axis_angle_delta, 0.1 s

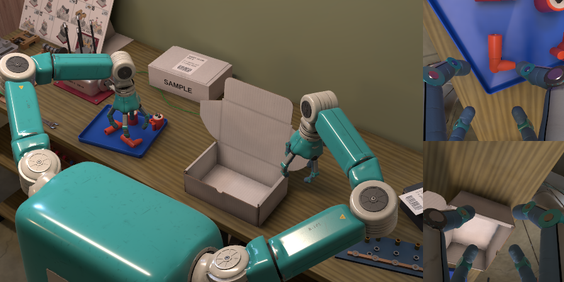R 475 -205 201, -1 17 -99, -91 41 8, 60, tips 0 -37 123, 37 0 123, 0 37 123, -37 0 123. L 476 365 93, 0 -1 -100, 86 50 -1, 70, tips 0 41 123, 42 0 123, 0 -42 123, -42 0 123. Base. Camera -624 -695 1296, 63 43 -64, 56 -83 -1

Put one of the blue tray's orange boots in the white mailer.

right position: 0.0 0.0 0.0; gripper: 5.9; thumb: 0.0 0.0 0.0; index: 0.0 0.0 0.0; middle: 0.0 -0.1 -0.1; ring: 0.0 0.0 0.0
left position: 0.1 0.0 -1.6; rotation: 0.00 0.11 0.99 0.5; gripper: 6.1; thumb: 0.0 -0.5 0.0; index: -0.4 0.0 0.0; middle: 0.0 0.4 0.0; ring: 0.4 0.0 0.0
base: 0.0 0.0 0.0
